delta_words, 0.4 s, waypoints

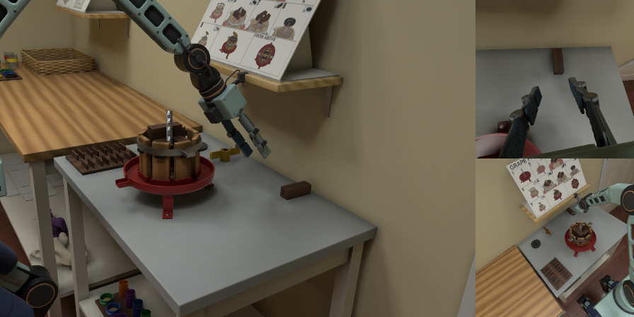R 62 409 1097, 56 81 16, 63 -28 -73, 56. Base. Camera 550, 2 37 93, 100 -5 0

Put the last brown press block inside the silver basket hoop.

R right 74 down 68 away 2 tipaway 15 cw 8 tipleft 7 close 3 B500500500
